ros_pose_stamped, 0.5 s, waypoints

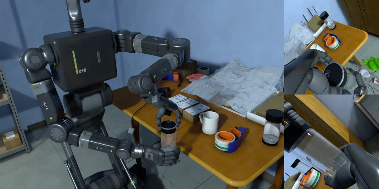R 468 166 74, 20 98 -4, 98 -20 0, 22, tips 16 24 122, 21 66 123, 4 57 123, -13 61 120, -27 85 110. L 461 134 198, 1 -1 -100, -26 -96 1, 58, tips 15 -9 125, 23 -82 125, 6 -82 125, -10 -43 56, -22 -42 51. Camera 1086 -403 725, -75 51 -42, 58 81 -7
right_pose: {position: {x: 0.4682, y: 0.1658, z: 0.0743}, orientation: {x: -0.559, y: -0.455, z: -0.537, w: 0.438}}
right_gripper: {position: 0.0221}
right_thumb: {thumb_x: 0.0157, thumb_y: 0.0244, thumb_z: 0.1221}
right_index: {index_x: 0.0211, index_y: 0.0663, index_z: 0.1228}
right_middle: {middle_x: 0.0041, middle_y: 0.0566, middle_z: 0.1233}
right_ring: {ring_x: -0.0125, ring_y: 0.0609, ring_z: 0.1202}
right_little: {little_x: -0.0273, little_y: 0.0852, little_z: 0.1097}
left_pose: {position: {x: 0.4610, y: 0.1340, z: 0.1976}, orientation: {x: 0.991, y: -0.133, z: 0.004, w: 0.006}}
left_gripper: {position: 0.0577}
left_thumb: {thumb_x: 0.0152, thumb_y: -0.0092, thumb_z: 0.1245}
left_index: {index_x: 0.0228, index_y: -0.0822, index_z: 0.1254}
left_middle: {middle_x: 0.0058, middle_y: -0.0816, middle_z: 0.1252}
left_ring: {ring_x: -0.0100, ring_y: -0.0429, ring_z: 0.0559}
left_little: {little_x: -0.0220, little_y: -0.0421, little_z: 0.0507}

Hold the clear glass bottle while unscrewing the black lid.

right_pose: {position: {x: 0.4682, y: 0.1667, z: 0.0747}, orientation: {x: -0.566, y: -0.455, z: -0.535, w: 0.432}}
right_gripper: {position: 0.0070}
right_thumb: {thumb_x: 0.0179, thumb_y: 0.0534, thumb_z: 0.1129}
right_index: {index_x: 0.0208, index_y: 0.0571, index_z: 0.1210}
right_middle: {middle_x: 0.0042, middle_y: 0.0475, middle_z: 0.1199}
right_ring: {ring_x: -0.0115, ring_y: 0.0565, ring_z: 0.1193}
right_little: {little_x: -0.0272, little_y: 0.0853, little_z: 0.1096}
left_pose: {position: {x: 0.4608, y: 0.1338, z: 0.1987}, orientation: {x: 0.991, y: -0.132, z: 0.003, w: 0.007}}
left_gripper: {position: 0.0445}
left_thumb: {thumb_x: 0.0152, thumb_y: -0.0112, thumb_z: 0.1245}
left_index: {index_x: 0.0228, index_y: -0.0812, index_z: 0.1254}
left_middle: {middle_x: 0.0058, middle_y: -0.0807, middle_z: 0.1253}
left_ring: {ring_x: -0.0101, ring_y: -0.0431, ring_z: 0.0558}
left_little: {little_x: -0.0216, little_y: -0.0421, little_z: 0.0506}
